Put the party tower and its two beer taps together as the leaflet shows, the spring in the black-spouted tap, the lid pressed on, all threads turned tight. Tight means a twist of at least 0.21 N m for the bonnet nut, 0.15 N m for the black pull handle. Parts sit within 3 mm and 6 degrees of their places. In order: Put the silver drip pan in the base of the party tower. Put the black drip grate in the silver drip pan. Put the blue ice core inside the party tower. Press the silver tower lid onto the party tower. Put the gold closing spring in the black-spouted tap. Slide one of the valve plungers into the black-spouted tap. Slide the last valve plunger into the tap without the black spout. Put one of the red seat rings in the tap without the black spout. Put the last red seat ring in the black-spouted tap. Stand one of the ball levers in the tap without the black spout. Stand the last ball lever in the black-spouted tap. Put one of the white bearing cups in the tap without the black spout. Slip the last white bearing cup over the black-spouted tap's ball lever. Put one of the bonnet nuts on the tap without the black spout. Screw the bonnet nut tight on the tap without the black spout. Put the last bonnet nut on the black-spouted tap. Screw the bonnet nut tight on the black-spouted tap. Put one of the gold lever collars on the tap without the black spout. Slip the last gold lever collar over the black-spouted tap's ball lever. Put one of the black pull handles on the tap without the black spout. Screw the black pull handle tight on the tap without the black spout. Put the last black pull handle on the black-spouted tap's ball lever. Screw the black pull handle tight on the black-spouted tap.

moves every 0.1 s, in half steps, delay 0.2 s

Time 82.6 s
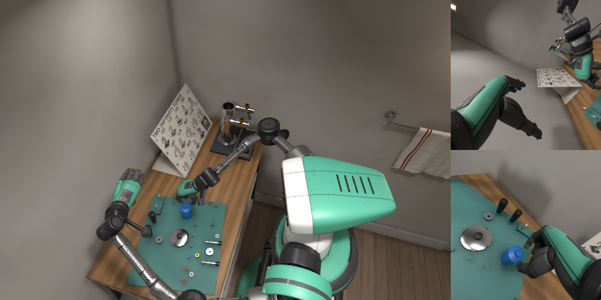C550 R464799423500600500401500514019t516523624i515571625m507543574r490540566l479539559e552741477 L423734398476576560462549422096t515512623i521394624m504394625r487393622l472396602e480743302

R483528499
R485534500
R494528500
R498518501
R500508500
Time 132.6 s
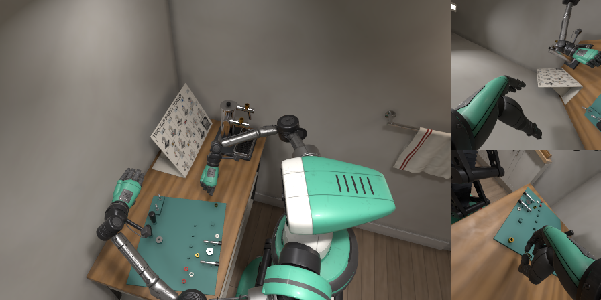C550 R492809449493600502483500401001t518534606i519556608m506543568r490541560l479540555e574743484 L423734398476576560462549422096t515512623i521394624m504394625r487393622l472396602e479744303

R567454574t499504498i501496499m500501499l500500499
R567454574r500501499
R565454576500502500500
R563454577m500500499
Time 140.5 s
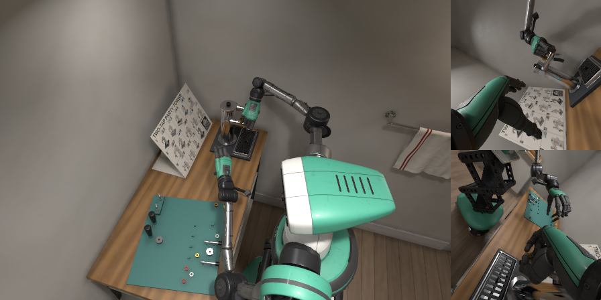C550 R538777519495600502468500405001t517534606i519556609m506544567r490542561l479540555e602731484 L499776464461558571475568431096t515512623i521394624m504394625r487393622l472396602e510787332

R492498502
R494500500
R496500499
R496500501
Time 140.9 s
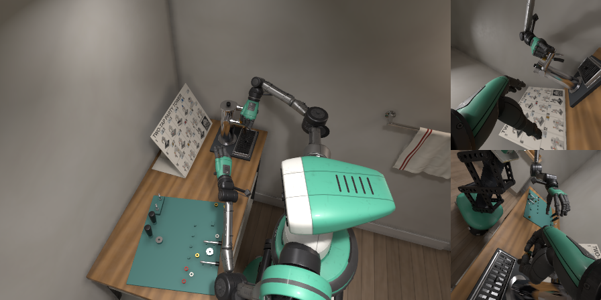C550 R537777519495600502468500405001t517534606i519556609m506544567r490542561l479540555e600731484 L499776464461558571475568431096t515512623i521394624m504394625r487393622l472396602e510787332

R498498501
hold
hold
hold
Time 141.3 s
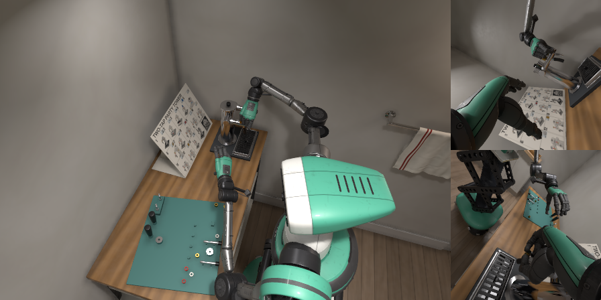C550 R536777520495600502468500405001t517534606i519556608m506544567r490542561l479540555e599731484 L499776464461558571475568431096t515512623i521394624m504394625r487393622l472396602e510787332

hold
Rt500501500i500498499
Rt501500500i500499500
Rt500499500i500501500
Rt500498500i500502500
Rt500497500i500503500
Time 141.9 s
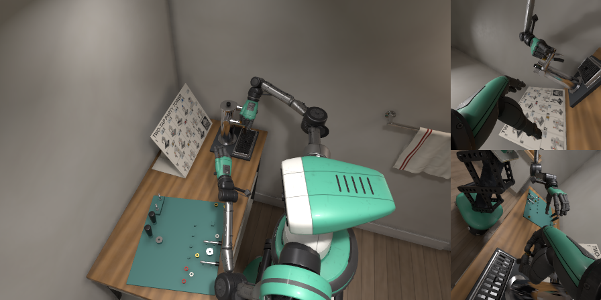C550 R536777519495600502468500405001t518534607i518556609m506544567r490542561l479540555e599731484 L499776464461558571475568431096t515512623i521394624m504394625r487393622l472396602e510787332

Rt500497500i500504500
Rt499492500i498510500m500500502r500500502l500500502
Rt499491501i498511499m500499505r500498503l500499502
Rt500495500m500499505r500498503l500499504
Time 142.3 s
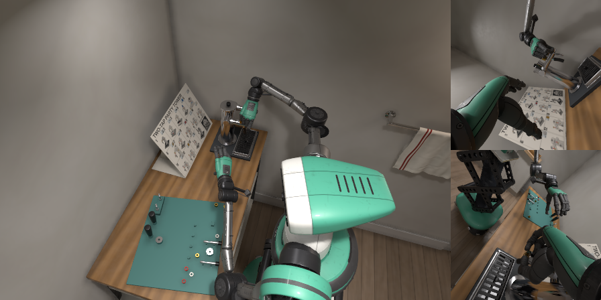C550 R536777519495600502468500405006t518531607i518560609m506544567r490542561l479540555e599731484 L499776464461558571475568431096t515512623i521394624m504394625r487393622l472396602e510787332

Rm500500504r500499503
Rt500501499i500501500m500500502
Rm500500502r500500502
L491494492
L477486480498502501500
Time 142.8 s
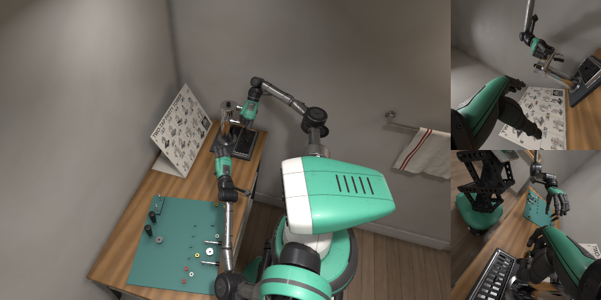C550 R536777519495600502468500405017t517524607i517570608m506543573r490540564l479539559e599731484 L499776464461558571475568431096t515512623i521394624m504394625r487393622l472396602e510787332

R510496497 L459476462496504499500
R529486491 L442466447494504500500
R538476488 L431458438494506500500
R534466489 L427456434494506500500
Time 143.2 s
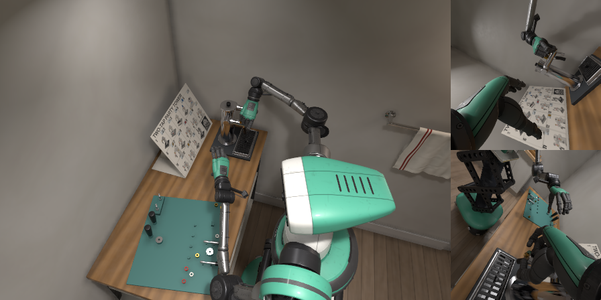C550 R536777519495600502468500405017t517524606i517570608m506543574r490540566l479539559e600731484 L495774460462559571474567430096t515512623i521394624m504394625r487393622l472396602e505784328

R520470492 L425456433491506499500
R510484497 L426458435491506499500
L426458435491508499500
L426458435491508499500
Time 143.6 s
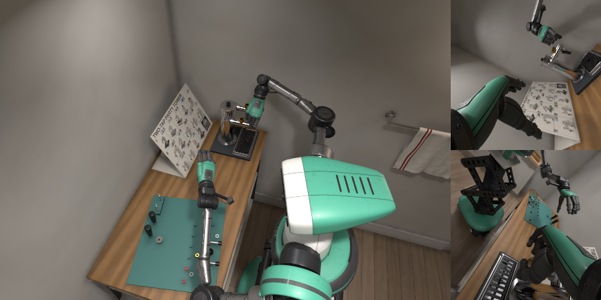C550 R543771517495600502468501405017t517524606i517570608m506543574r490540566l479539559e606729483 L480766447464563569472563428096t515512623i521394624m504394625r487393622l472396602e489770315

L423454434491506499500
R499498498 L425454433493504498500
L427456433493506498500
L427458433493508498500
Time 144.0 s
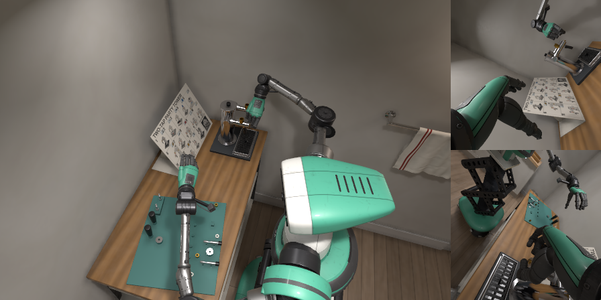C550 R543771517495600502468500405017t517524606i517570608m506543574r490540566l479539559e607729483 L464757433467567567469559426096t515512623i521394624m504394625r487393622l472396602e480747301

L426456435493508498500
L426458435491506499500
L426456435491506499500
L426456435491506499500
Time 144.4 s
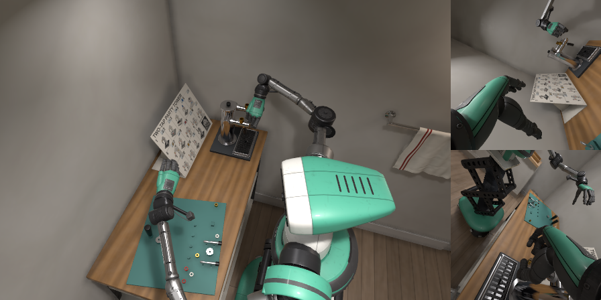C550 R543771517495600502468500405017t517524606i517570608m506543574r490540566l479539559e606729483 L448748420471570565466556424096t515512623i521394624m504394625r487393622l472396602e481745294

L428458436493506498500
L431462440494506500500e495468510
L442468449494504500500
L457474463496502499500
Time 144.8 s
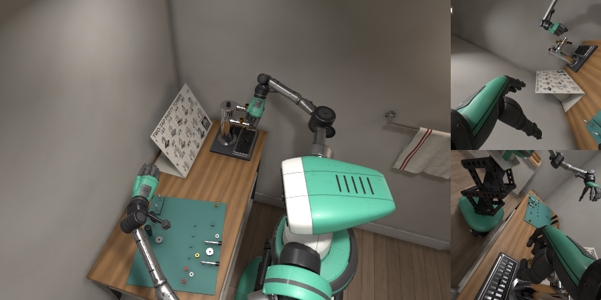C550 R543771517495600502468500405017t517524606i517570608m506543574r490540566l479539559e606729483 L433739406474574562463552423096t515512623i521394624m504394625r487393622l472396602e480742295

L476486478
L489494491498500501500
hold
hold
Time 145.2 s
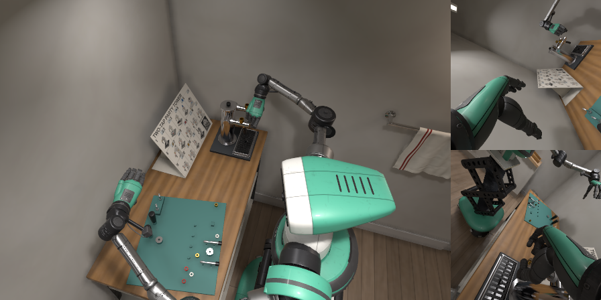C550 R543771517495600502468500405017t517524606i517570608m506543574r490540566l479539559e606728483 L424734398476576561462550422096t515512623i521394624m504394625r487393622l472396602e479737297

hold
Rt500499501i499501502
Rt501494509i498508511
Rt501482517i498521517
Rt501471516i499529513
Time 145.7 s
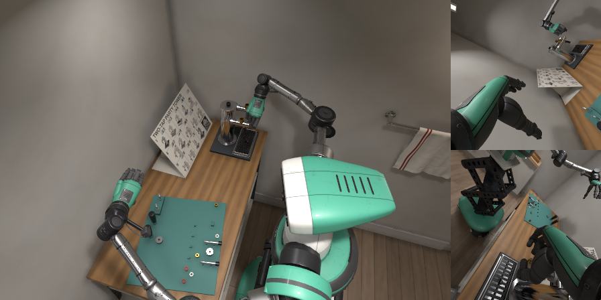C550 R543771517495600502468500405018t517524607i517570609m506543574r490540566l479539559e606728483 L423734398476576560462549422096t515512623i521394624m504394625r487393622l472396602e479737297

Rt498470508i500523505
Rt498481501i501514499
Rt498491499i501506499
Rt499497499
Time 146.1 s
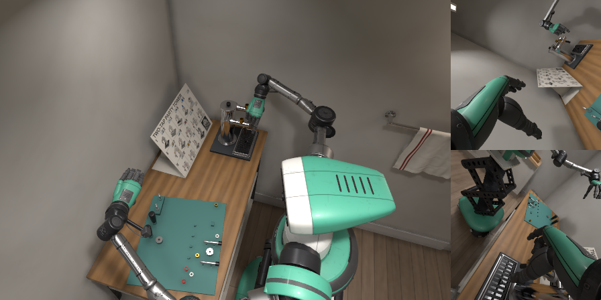C550 R543771517495600502468500405064t517493624i515601625m506543574r490540566l479539559e606728483 L423734398476576560462549422096t515512623i521394624m504394625r487393622l472396602e479737297

hold
hold
R492506480501498502500t499506502i499491502
R482512455501498504500t499512501i499485501
R473520427502498506500t500514501i500485501
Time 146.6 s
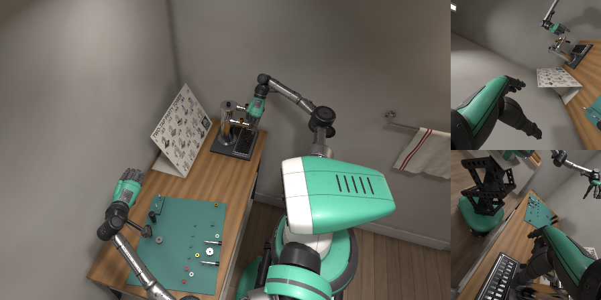C550 R543771517495600502468500405071t515488623i516605624m506543574r490540566l479539559e606728483 L423734398476576560462549422096t515512623i521394624m504394625r487393622l472396602e479737297

R465526408500496506500i500489500
R460530399500496508500i500489500
R458532398500496508500t500504498i500488500
R458532398500496508500t500509500i500489500
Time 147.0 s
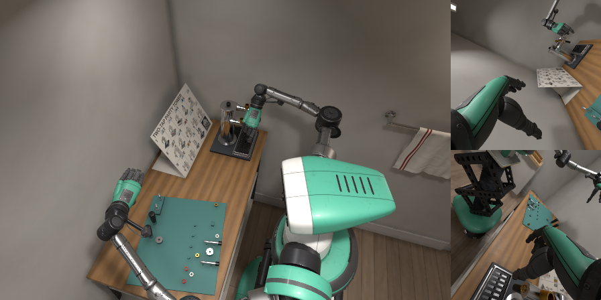C550 R538775504492600503470500405048t515502626i515589625m506543574r490540566l479539559e612726480 L423734398476576560462549422096t515512623i521394624m504394625r487393622l472396602e479737297

R457532396500496508500t500512500i500488500e506508498
R458532398501496510500t500512500i500495500e502508499
R456532398501496510500t500510500i500494500
R458536398500496508500t500510500i500497500
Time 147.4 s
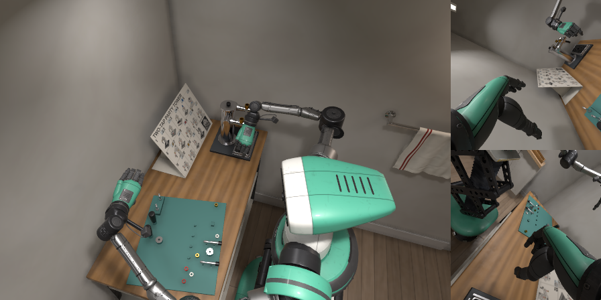C550 R527782480486599504473500404030t515512625i515573626m506543574r490540566l479539559e615726479 L423734398476576560462549422096t515512623i521394624m504394625r487393622l472396602e479737297

R456536398500496508500t500500499i500495500
R456538398500496508500t500502499i500494499m500500497r500501498l500500498
R454536399501496510500t500503500i500500499m500501500r499500500l500500501
R456536398501496510500t500504500i500498499m500501500l501500500
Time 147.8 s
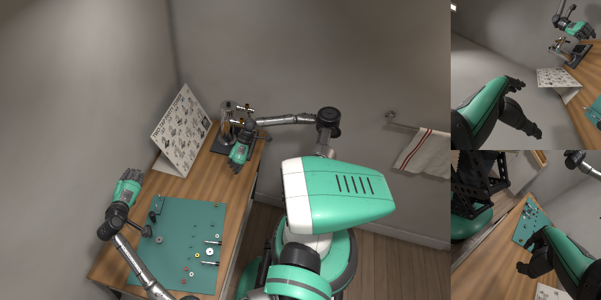C550 R518790460481598504476500403020t515520624i515569626m506543574r490540566l479539559e612727480 L423734398476576560462549422096t515512623i521394624m504394625r487393622l472396602e479737297

R458536398501496510500t500500501i500503501m500500502r500500501l500500501
R460538397500496508500t500501500i500501500
R464536396500496508500t500504500i500497500m500500498r500500498l500500499
R469534394503494510500t500502500i500501500m500501500r500500501l501500500
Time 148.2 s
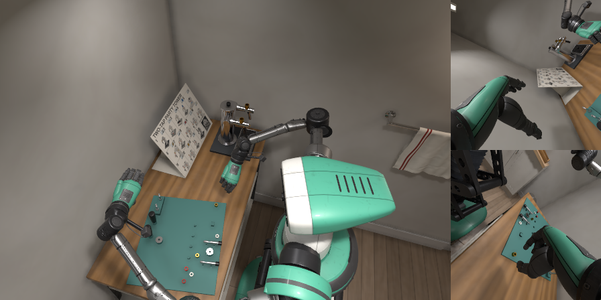C550 R509797439475597505479499402018t515523624i515568625m506544574r490540566l479539559e603732484 L423734398476576560462549422096t515512623i521394624m504394625r487393622l472396602e479737297

R473532391503496510500m500500501r500500501
R477530390501496510500m500500501r500500501l500500501e422540497
R480528389500496508500
R484526388502496508500
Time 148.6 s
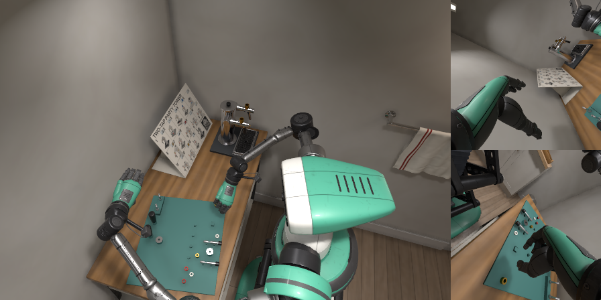C550 R503804417470595505482500402016t515525624i516569625m506544574r490540566l479539559e589740485 L423734398476576560462549422096t515512623i521394624m504394625r487393622l472396602e479737297

R488524386500496508500
R492522385501496510500
R496522386501496510500
R497520390502496508500
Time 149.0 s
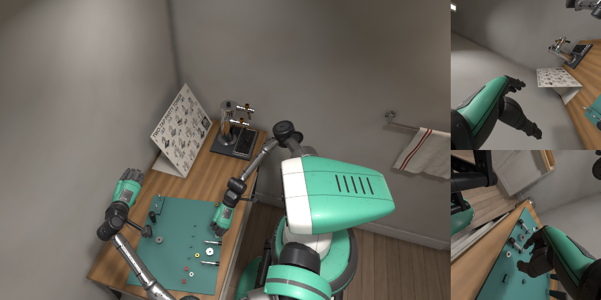C550 R500809394465593505485499401017t515524624i516569625m506544574r490540566l478539560e571750482 L423734398476576560462549422096t515512623i521394624m504394625r487393622l472396602e479737297

R500516399502496508500
R502510424
R502506451499498504500
R501504477
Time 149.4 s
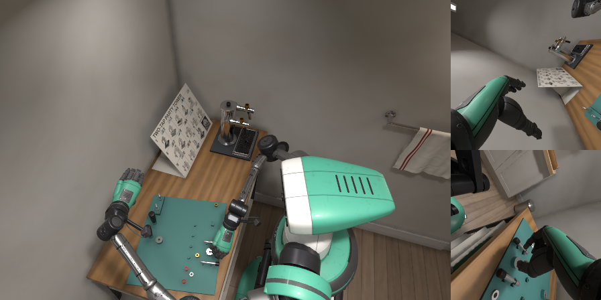C550 R499813373460591505488500401017t515524624i516569625m506544574r490540566l478539560e555762472 L423734398476576560462549422096t515512623i521394624m504394625r487393622l472396602e479737297

R503502489501500502500
hold
hold
R500500500
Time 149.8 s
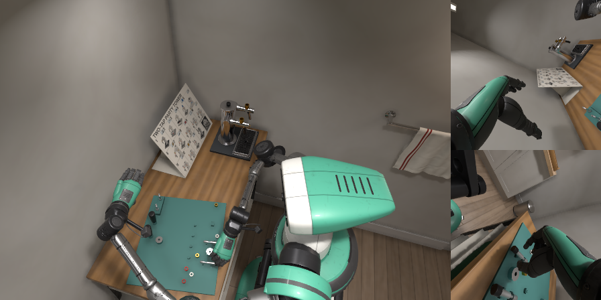C550 R499814368458591505488500401017t515524624i516569625m506544574r490540566l478539560e551766467 L423734398476576560462549422096t515512623i521394624m504394625r487393622l472396602e479737297

hold
R500500500
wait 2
R497512490
R496526480e489510485
R496534480
R496530489
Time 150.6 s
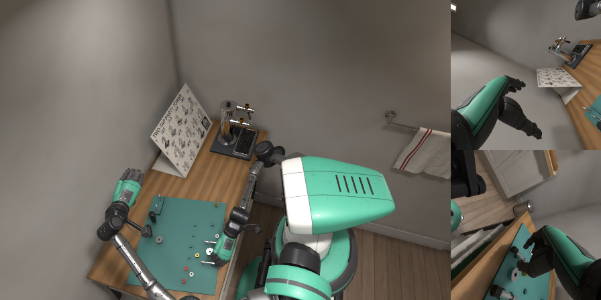C550 R499814367458591505488500401017t515524624i516569625m506544574r490540566l478539560e551767467 L423734398476576560462549422096t515512623i521394624m504394625r487393622l472396602e479737297

R501530496
R501524497
R502514499
hold
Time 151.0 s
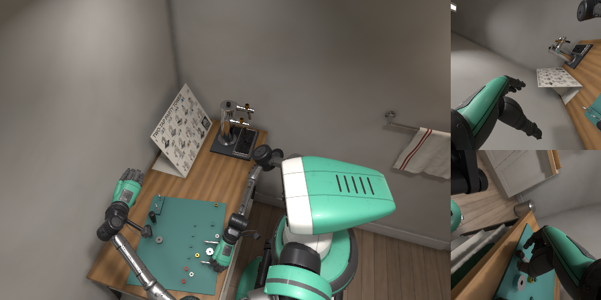C550 R498821364458591505488500401017t515524624i516569625m506544574r490540566l478539560e550770464 L423734398476576560462549422096t515512623i521394624m504394625r487393622l472396602e479737297

hold
R500500500
Rt500503500i500498500
Rt500505500i500495500
Rt500505500
Rt500505500i500495500
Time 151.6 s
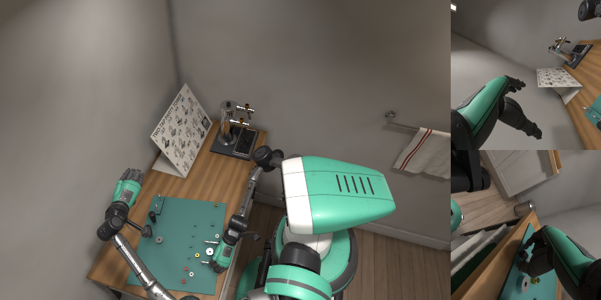C550 R498823364458591505488500401017t515524624i516569625m506544574r490540566l478539560e550771464 L423734398476576560462549422096t515512623i521394624m504394625r487393622l472396602e479737297

Rt500504500i500495500
Rt500504500i500495500
Rt499500500i500495500
Ri500495500
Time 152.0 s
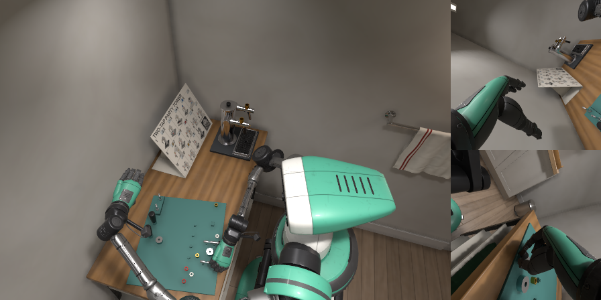C550 R498823364458591505488500401008t515530625i516564626m506544574r490540566l478539560e550771464 L423734398476576560462549422096t515512623i521394624m504394625r487393622l472396602e479737297

Rt500503499i500497499
Rt501509498i501495498m500500499r500500498l501500499
R500498500m500500497r500500497l501500497
R500486500t501509498i501494498
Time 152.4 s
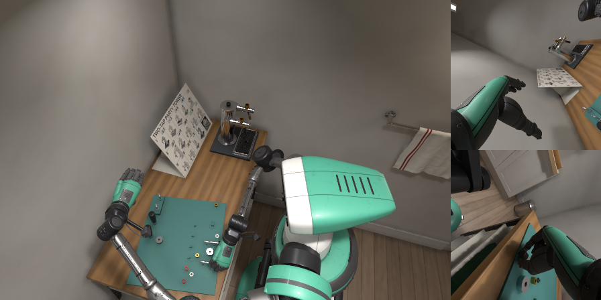C550 R498823364458591505488500401006t515530625i516559626m506544574r490540566l478539560e550771464 L423734398476576560462549422096t515512623i521394624m504394625r487393622l472396602e479737297

R500472500m500500497r500500497l501500497
R500468500i501493498m500500497r500500497l501500497
R500472500m500500497
R500484500m500500497r500500497l500500498
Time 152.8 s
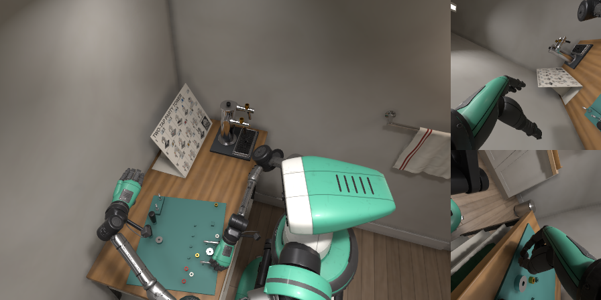C550 R498821364458591505488500401004t515533624i516560625m506544571r490540563l479539557e550770464 L423734398476576560462549422096t515512623i521394624m504394625r487393622l472396602e479737297

Rt501509497i501492497m500500497l500501498
Rt501510497i501491497m500500497r500501497
Rt501511497i501490497m500500497l500501498
Ri502489497m500500497
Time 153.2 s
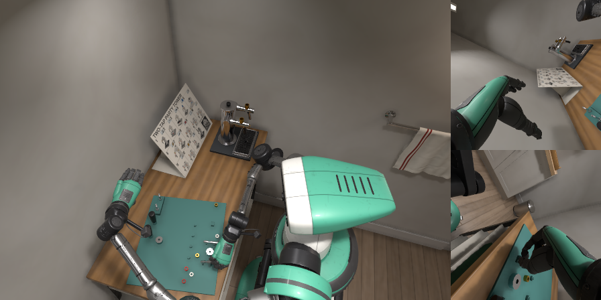C550 R498817364458591505488500401003t515533624i516559625m506544567r490540560l479539554e549768464 L423734398476576560462549422096t515512623i521394624m504394625r487393622l472396602e479737297

R502504499r500501498l500501499
R502508499i502489496m500501498l500501499
R500512500r499501499
R500512500
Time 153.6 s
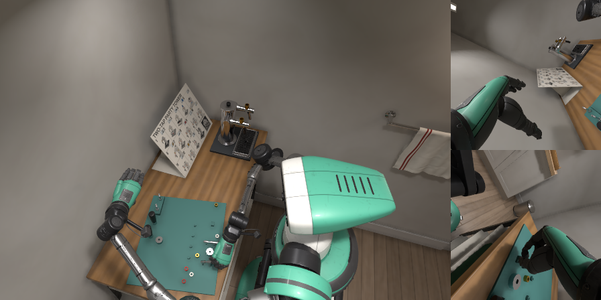C550 R498817364458591505488500401003t515533624i516559625m507544564r490541558l479540552e549768464 L423734398476576560462549422096t515512623i521394624m504394625r487393622l472396602e479737297

R500512500
R500510500r500502499
R500510500t500504498i500497499
R500512500t500503499
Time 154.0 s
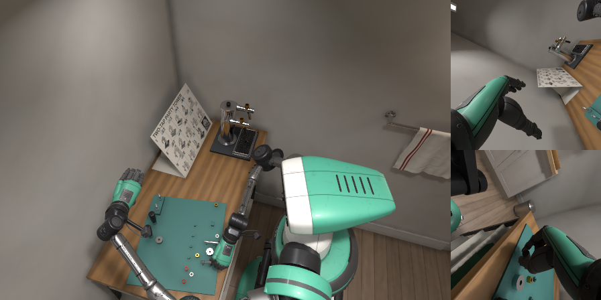C550 R498820364458591505488500401000t516539623i517553623m507545563r490542556l478541551e550770464 L423734398476576560462549422096t515512623i521394624m504394625r487393622l472396602e479737297

R500512500t499499502i499503503m500498512r500497510l501498509
R500510500
Rt499500502i500501502
Rt499503500i500496500r500500503l500500502
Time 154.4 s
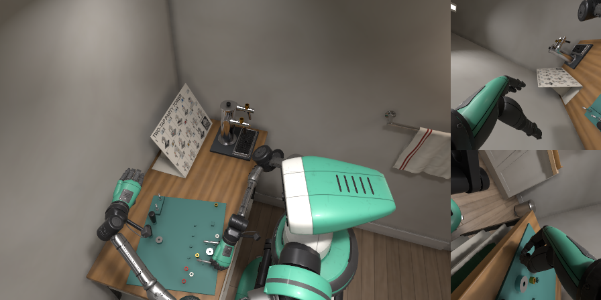C550 R498822364458591505488500401000t516540623i517553624m507544565r490542557l479541553e550770464 L423734398476576560462549422096t515512623i521394624m504394625r487393622l472396602e479737297

Ri501496499m500501500
R500500500t500508497i502491497m500500498r500501499l500500498
Rt500512495i502487495m500500497r500500497l501500497
R503496501t499505498i500495498m500500497
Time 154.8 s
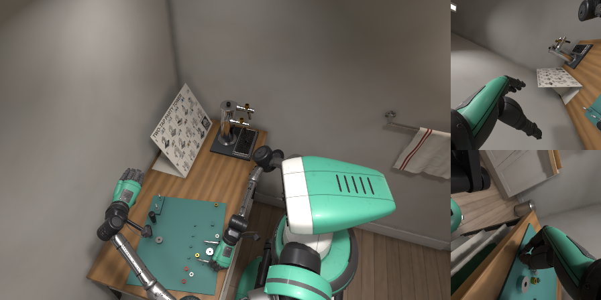C550 R498823364458591505488500401000t516540625i516553626m507543574r490540566l479539560e550771464 L423734398476576560462549422096t515512623i521394624m504394625r487393622l472396602e479737297

R509488501i500496499m500500497r500500497l501500497
R509478503t500504499i501496499m500500497r500500497
R506470506t500504499m500500497
R499468511r500501498l500501499
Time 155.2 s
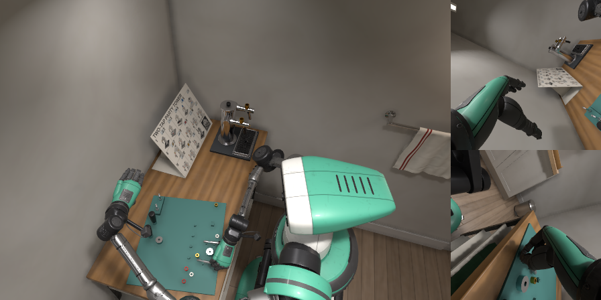C550 R499823364458591505488500401000t515541624i517552625m507544571r490540563l479539557e551770464 L423734398476576560462549422096t515512623i521394624m504394625r487393622l472396602e479737297

R497472511
R498480507
R499488504
R499492503
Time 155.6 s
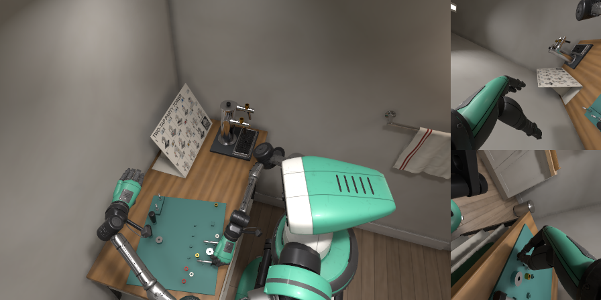C550 R499817366458591505488500401000t515541624i517552626m507544568r490541561l479540555e551768466 L423734398476576560462549422096t515512623i521394624m504394625r487393622l472396602e479737297

Ri500496499
hold
Rt500504499
hold
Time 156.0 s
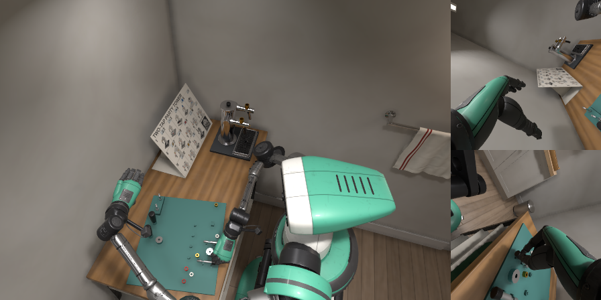C550 R499815367458591505488500401000t515541624i517552626m507544568r490541560l479540555e551767467 L423734398476576560462549422096t515512623i521394624m504394625r487393622l472396602e479737297

Rt500504498
hold
hold
Ri501497499
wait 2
Rt500503499i500499500r500500501
Rt500497500i499507501m500500502r500500502l500500502
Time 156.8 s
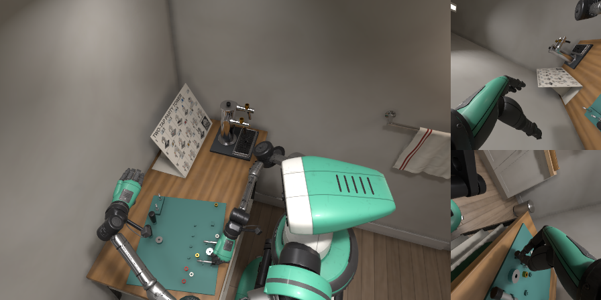C550 R499815367458591505488500401000t515540624i517551625m507544568r490541560l479540555e551767467 L423734398476576560462549422096t515512623i521394624m504394625r487393622l472396602e479737297

Rt500487500i498519502m500500505
Rt500483500i498522501m500500506r500500502
Rt500487500i499514499r500500502l500500502
hold
